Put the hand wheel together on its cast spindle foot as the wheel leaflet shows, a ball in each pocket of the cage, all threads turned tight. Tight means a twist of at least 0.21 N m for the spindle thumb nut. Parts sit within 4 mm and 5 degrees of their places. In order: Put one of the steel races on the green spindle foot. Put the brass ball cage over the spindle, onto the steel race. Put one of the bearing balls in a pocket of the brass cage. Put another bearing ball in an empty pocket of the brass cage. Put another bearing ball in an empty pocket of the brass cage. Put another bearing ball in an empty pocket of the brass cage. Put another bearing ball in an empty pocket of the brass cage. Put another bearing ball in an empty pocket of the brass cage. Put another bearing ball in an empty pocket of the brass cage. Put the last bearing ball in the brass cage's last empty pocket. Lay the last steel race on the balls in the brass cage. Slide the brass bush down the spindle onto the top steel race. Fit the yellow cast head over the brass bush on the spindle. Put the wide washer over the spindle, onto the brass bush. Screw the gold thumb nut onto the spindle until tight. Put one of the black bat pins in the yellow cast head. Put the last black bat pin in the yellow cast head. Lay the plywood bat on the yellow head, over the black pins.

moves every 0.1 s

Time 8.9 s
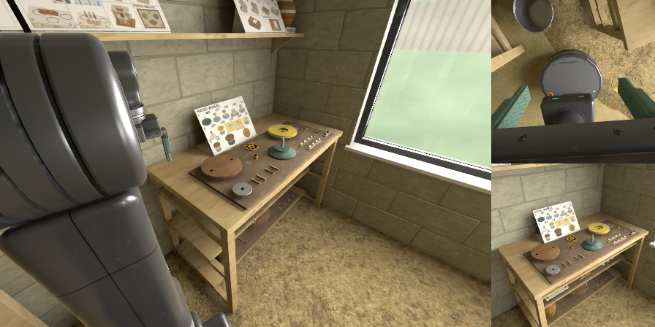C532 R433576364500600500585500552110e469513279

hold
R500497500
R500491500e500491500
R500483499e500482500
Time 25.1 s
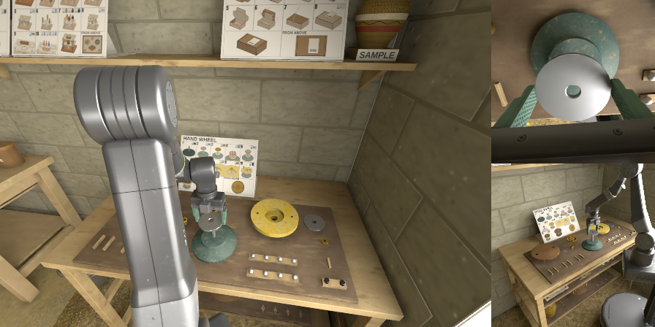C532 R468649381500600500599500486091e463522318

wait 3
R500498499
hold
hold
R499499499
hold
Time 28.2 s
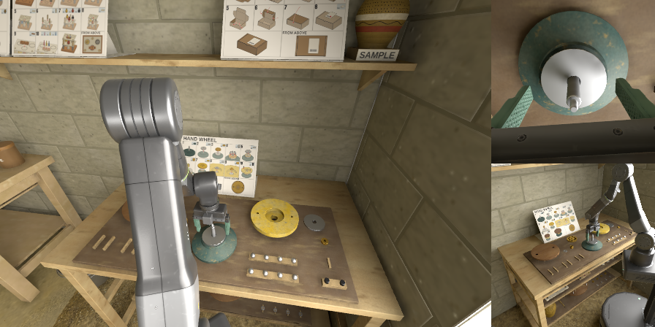C532 R468660381500600500599500486104e461526328

R499465506
R496478515500498500500
R492490530500498500500
R489497542500498500500
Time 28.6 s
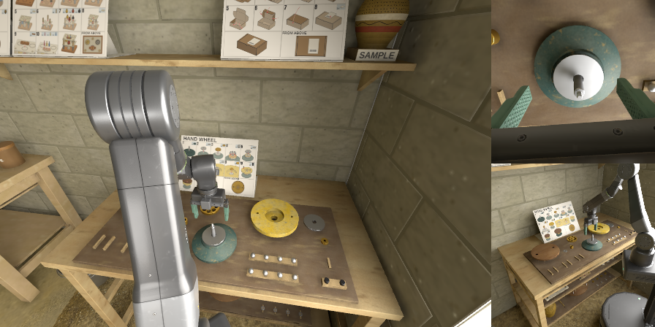C532 R467649389500600500599500489107e462524324

R488503548500497500500
R489508549500497500503
R489517546500498500500
R489524543500498501500
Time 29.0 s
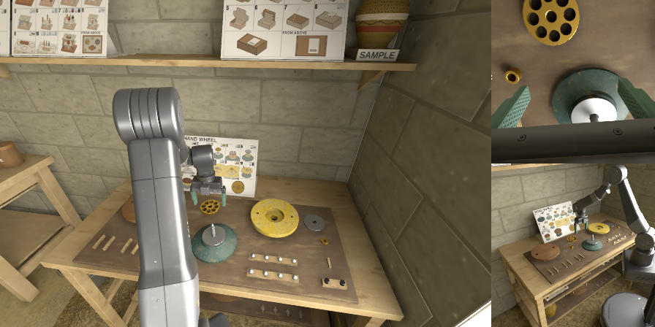C532 R462653409500600499600500493110e458534340

R489528541501497501500
R491527539501497500500
R493521531501498500500
R495515521
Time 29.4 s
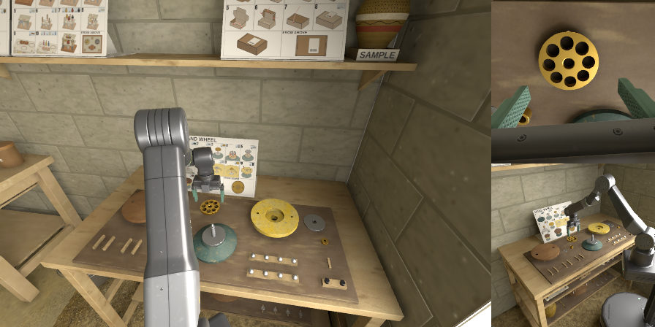C532 R458665426500600499600500497110e455547354

R497507510
hold
hold
hold
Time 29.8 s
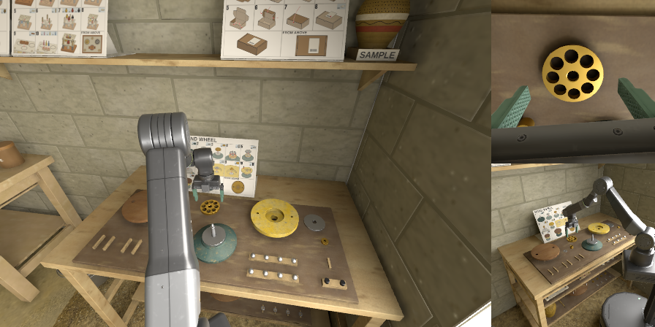C532 R457667429500600500600500497110e455550357

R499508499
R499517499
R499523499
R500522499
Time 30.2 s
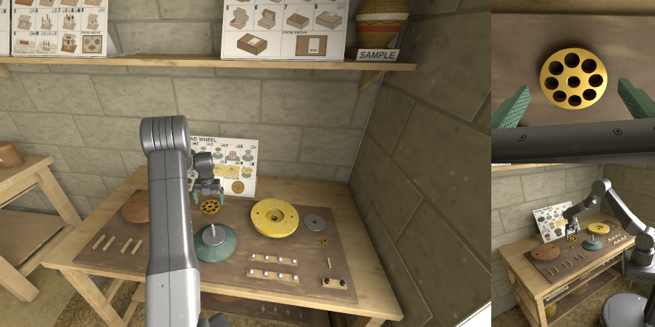C532 R457673429500600500600500497110e454553359

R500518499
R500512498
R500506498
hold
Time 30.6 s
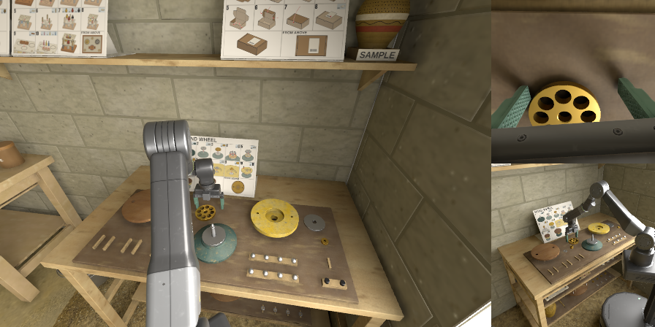C532 R457679429500600500600500497110e454556362

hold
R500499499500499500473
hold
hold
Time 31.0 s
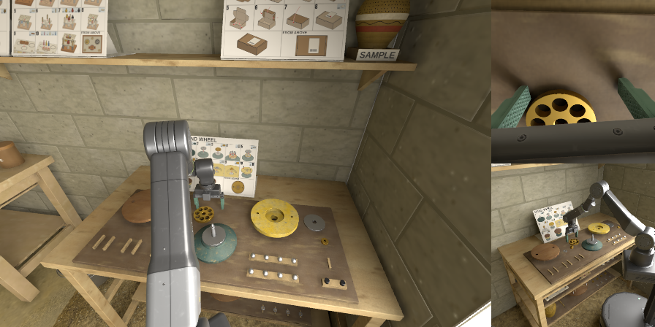C532 R457679429500600500600500498110e454557362

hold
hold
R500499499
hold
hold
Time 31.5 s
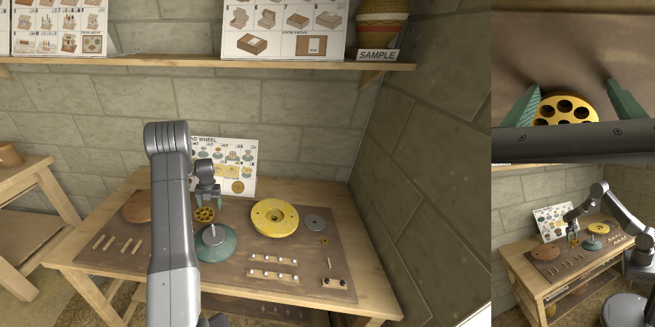C532 R457679429500600500600500497083e454557362

R500488499501500500512
R500477499501500500527
R500471499
R500475499
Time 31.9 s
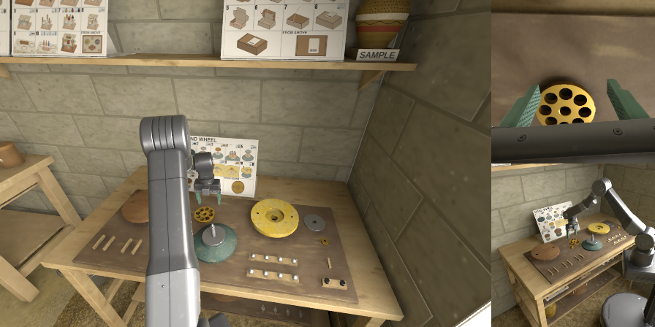C532 R457670429499600501600501497088e454552358

R500484499
hold
hold
hold
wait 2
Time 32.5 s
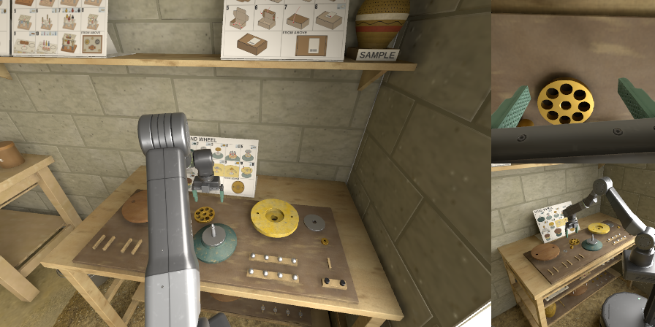C532 R457668429500600501600500497110e455550357

R496501489
R492502478
R489504472500500499500
R489508472
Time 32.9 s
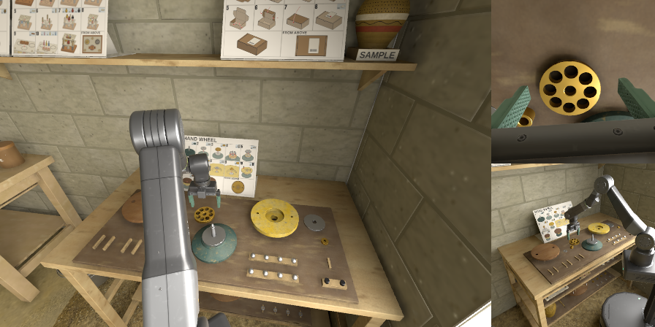C532 R453670420500600500600500497110e453547354

R493516481
R497522491
R500521497
R500514499
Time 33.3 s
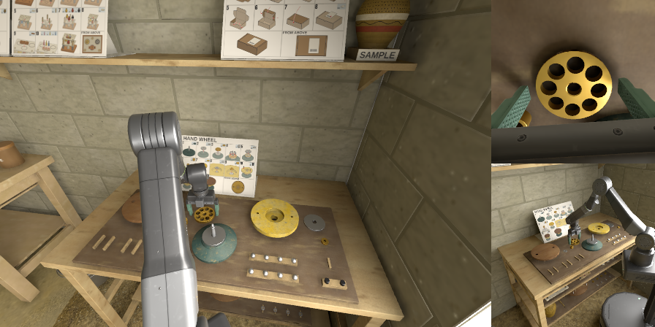C532 R452678416500600500600500497110e451549355

R500506499
hold
hold
R500499500500500500473
hold
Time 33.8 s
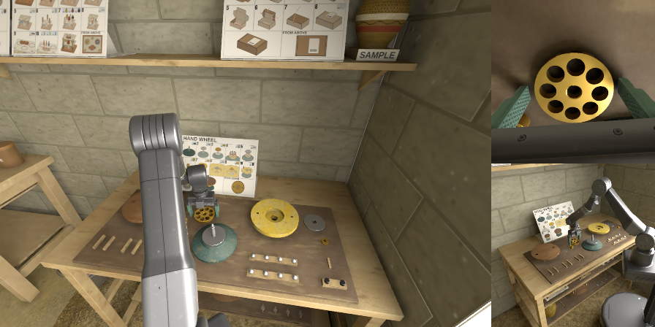C532 R452679417500600500600500497110e450550356

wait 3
R500499499
hold
hold
R501487497
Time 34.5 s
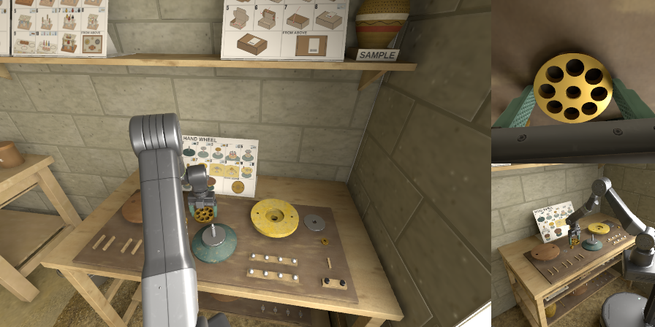C532 R452679417501600500600499497093e450550356

R502474495
R506462486
R510455476500499500500
R513452470
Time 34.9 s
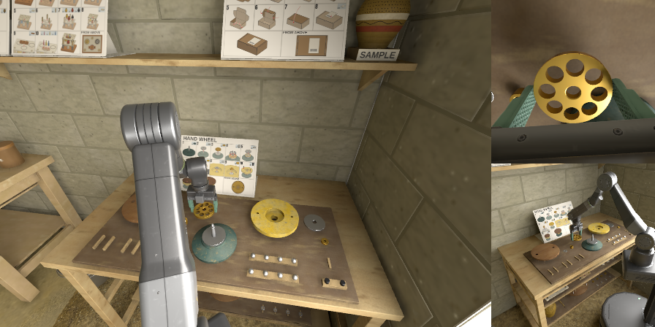C532 R455665411500600500600500498093e454540346

R515456467500499500500
R514464467
R514472467499499500500
R517483461499498500500
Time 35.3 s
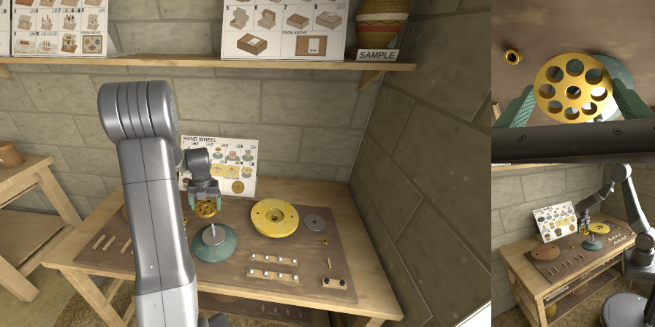C532 R461650397500600500600500499093e459528330

R520493456
R517498461
R512498472
R506498485
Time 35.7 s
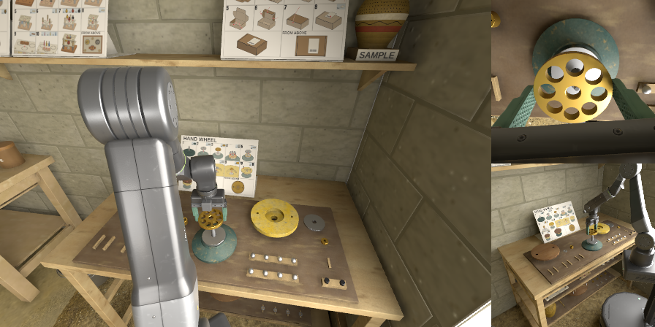C532 R468648382500600500600500501093e463522319

R502499495500499500500
hold
hold
R499504499
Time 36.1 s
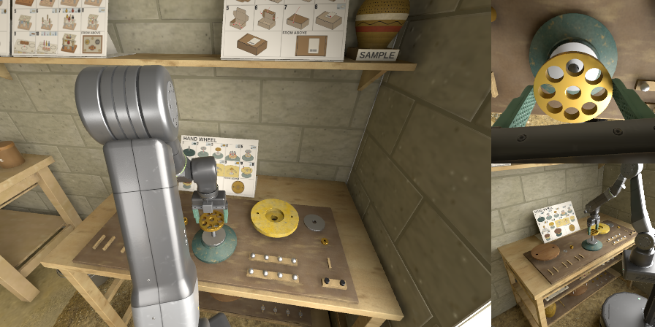C532 R469648381500600500600500502093e463522318

R499510500
R500512500
R500512499
R500513499
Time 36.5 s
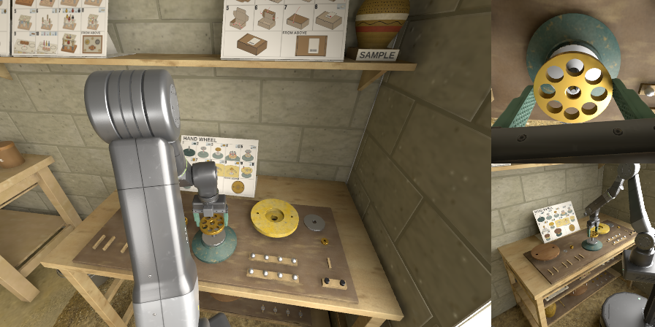C532 R468654381500600500600500502093e462524323

R500516499
R500521499
R500524499
R500519499
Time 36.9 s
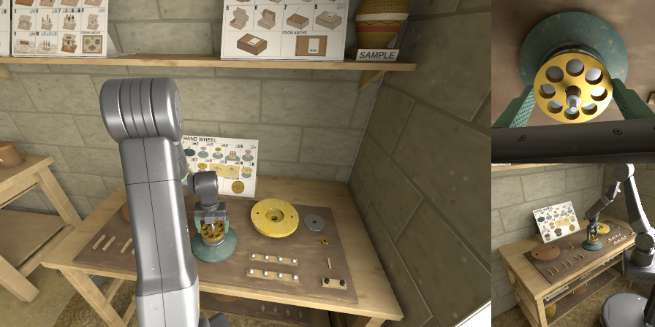C532 R468664381500600500600500502093e461528330

R500513499500500500513
hold
R500500499
hold
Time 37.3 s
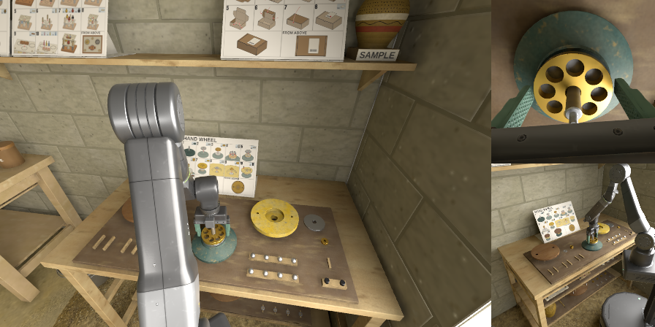C532 R468667381500600500600500502106e460530334

hold
hold
R500487499
R500474499500500500488
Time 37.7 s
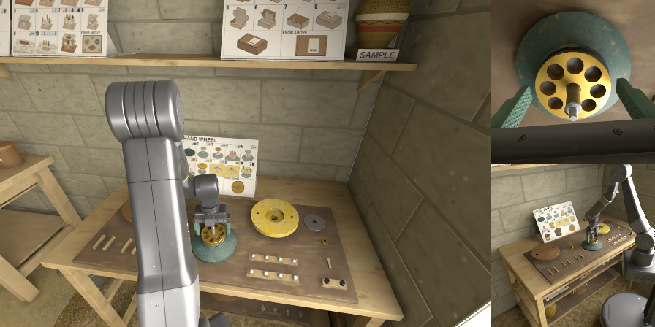C532 R469664381500600500600500502106e461529332

R500463498501498500500
R503461497500496500470
R514471493500495500500
R526485488500494500460
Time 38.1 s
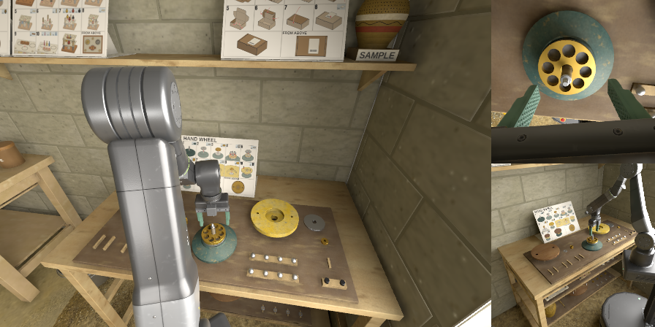C532 R473650379500600500600500508074e464522320

R538494482500492500466
R546500478500491499467
R545509480500492499500
R540518482500492500500
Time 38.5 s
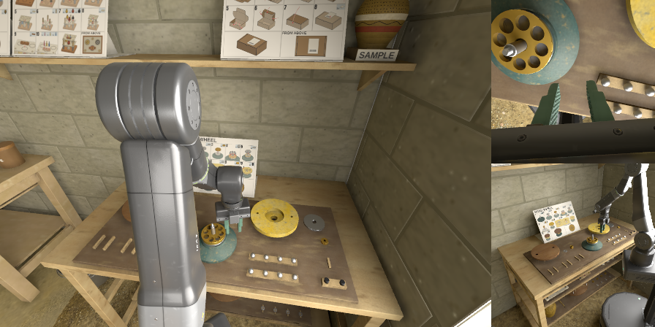C532 R491652371500600500598500520032e471520316

R537528483500492500500
R536533483500492499500
R529528486500493499500
R520520490500495499500
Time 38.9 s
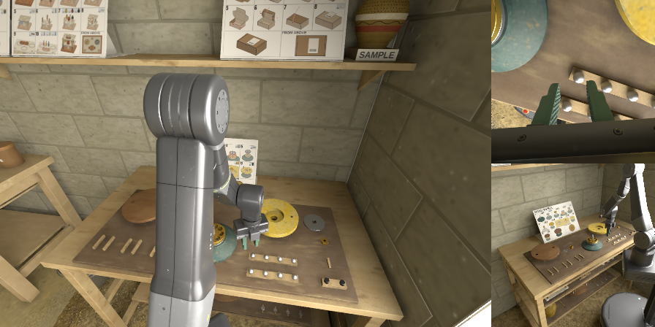C532 R505664365499600500595501531032e480525325

R510510494500497499500
hold
hold
hold
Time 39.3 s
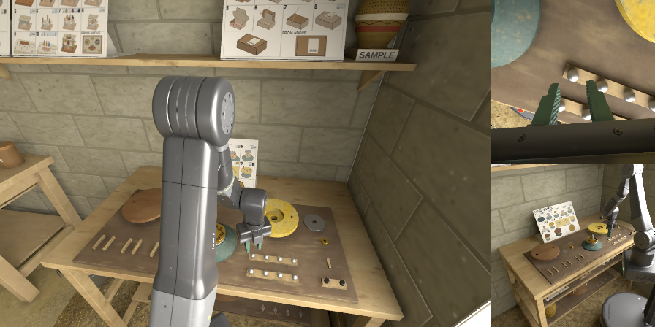C532 R507666364500600500595500532032e482526327

hold
hold
R499500500
hold
hold
R499500499
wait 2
R499507499
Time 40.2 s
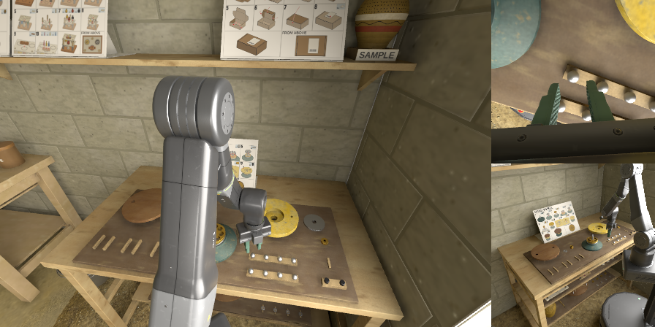C532 R506666364500600500595500532032e481526328

R499515499
R499519500
R499518500
R499515499
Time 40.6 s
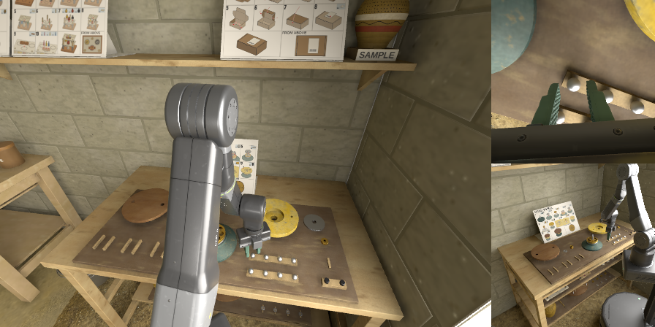C532 R506674364500600500595500532032e483531335

R500510499
R500505499
hold
hold
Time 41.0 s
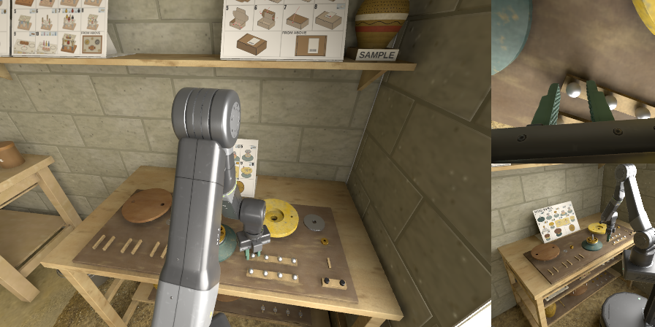C532 R506677364500600500595500532032e484532337

R499499499500500500480
hold
hold
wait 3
R500499500500500500494
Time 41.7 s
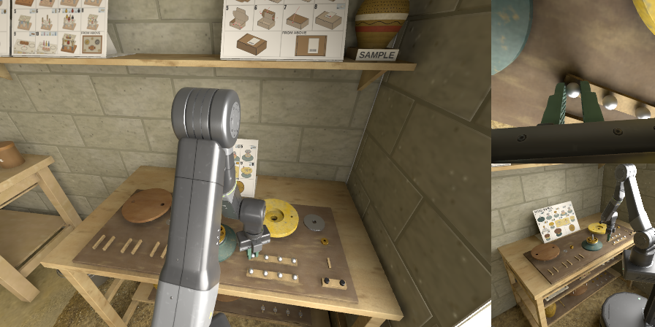C532 R506677364500600500595500532018e483532337

hold
hold
hold
R496490501500499500500
R491480504500498500500
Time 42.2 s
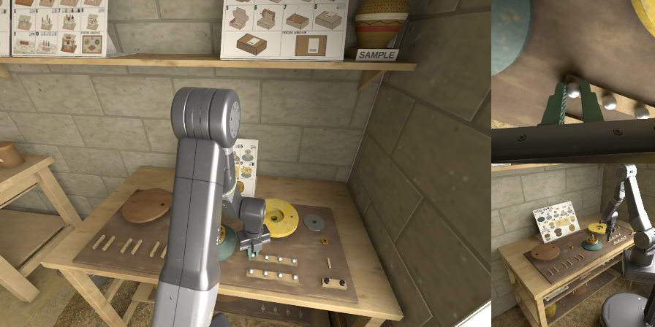C532 R506675365500600500594500533017e483531336

R481474510500496500500
R472472517500493500500
R466470522500491500500
R465470523500491500500
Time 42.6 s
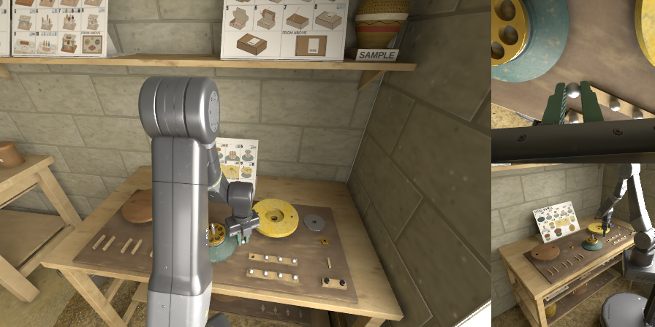C532 R495663372500600500591500542017e475526328

R465470522500491500500
R464471522500491501500
R463475523500492501500
R464481524500492500500
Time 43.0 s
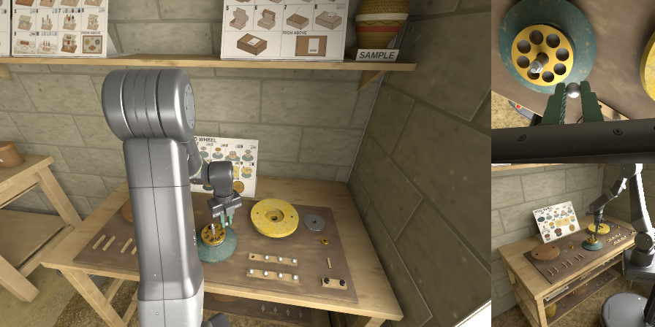C532 R479651382500600500585500553017e467523322

R469491520500493500500
R476502515500494501500
R487516508
R496526502
